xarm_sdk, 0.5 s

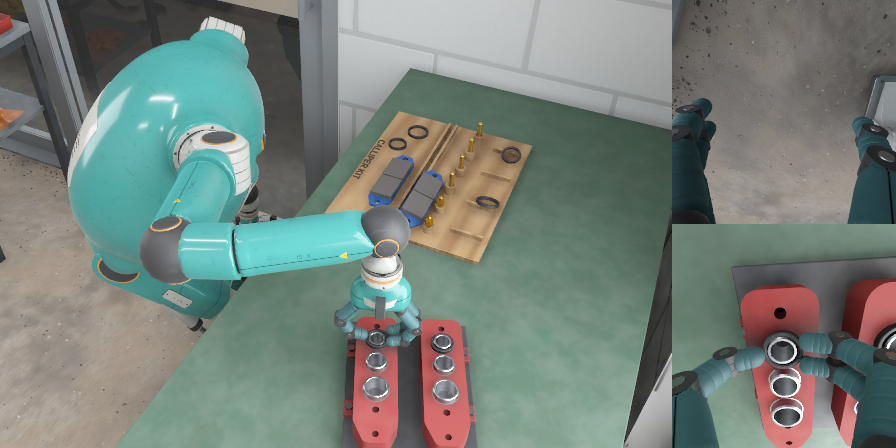R 355 -570 908, 0 0 -100, 99 -13 0, 28, tips 0 -25 130, 12 20 130, -12 21 130. L 85 354 217, 0 0 -100, 0 -100 0, 126, tips 0 75 145, 12 -74 147, -12 -74 147. Base. Camera 242 -1273 1812, 5 73 -68, 100 -7 0
right.set_servo_cartesian([354.8, -570.2, 907.7, 179.9, 0.1, 82.8])
right.set_gripper_position(191)
right.move_thumb(0.0, -25.0, 129.9)
right.move_index(11.5, 20.4, 130.3)
right.move_middle(-11.5, 20.6, 130.5)
left.set_servo_cartesian([85.1, 353.6, 217.1, -179.7, 0.1, 0.0])
left.set_gripper_position(850)
left.move_thumb(0.0, 75.1, 145.4)
left.move_index(11.5, -74.1, 146.5)
left.move_middle(-11.5, -74.1, 146.5)
base.move(0.0, 0.0, 0.0)

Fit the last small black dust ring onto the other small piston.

right.set_servo_cartesian([354.8, -570.3, 898.0, 179.4, 0.6, 82.6])
right.set_gripper_position(87)
right.move_thumb(0.0, -0.6, 115.5)
right.move_index(11.5, 1.3, 120.2)
right.move_middle(-11.5, 1.4, 120.8)
